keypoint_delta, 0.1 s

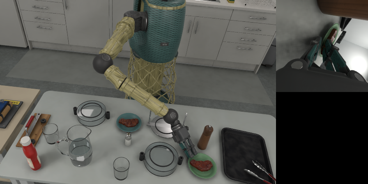R 367 1044 730, 52 56 -65, 34 -83 -44, 16. Base. Camera 1071, 5 65 76, 100 -7 0

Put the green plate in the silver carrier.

R503504497500500499500500499 B500500500
